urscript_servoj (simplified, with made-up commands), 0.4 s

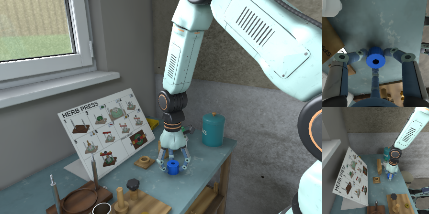R joints 7 36 115 4 19 -154, 400 -59 24, -1 0 -100, -80 59 0, 44, tips 0 -30 147, 26 16 147, -26 15 147. Torso joints 200. Base. Camera -55 407 495, 69 -63 -35, -68 -74 -2
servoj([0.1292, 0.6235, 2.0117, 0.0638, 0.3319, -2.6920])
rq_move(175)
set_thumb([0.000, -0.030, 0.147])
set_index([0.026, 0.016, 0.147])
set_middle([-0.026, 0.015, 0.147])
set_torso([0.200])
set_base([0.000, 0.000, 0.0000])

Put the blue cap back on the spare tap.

servoj([0.1293, 0.6205, 2.0127, 0.0636, 0.3337, -2.6918])
rq_move(214)
set_thumb([0.000, -0.010, 0.140])
set_index([0.003, 0.002, 0.136])
set_middle([-0.004, 0.002, 0.136])
